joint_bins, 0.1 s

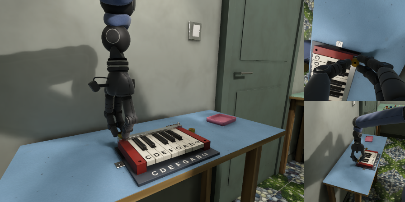R joints 104 3 109 108 67 7 -131, 546 -692 868, -1 1 -100, 35 -94 -1, 13, tips 0 -19 176, 15 16 177, -15 16 177. Torso joints 665. Base. Camera 608 -241 1047, -33 -92 -20, -94 34 -1

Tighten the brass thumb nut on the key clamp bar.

132 129 132 129 122 130 164 0 128 130 127 128 127 128 128 126 127 128 128 128 128
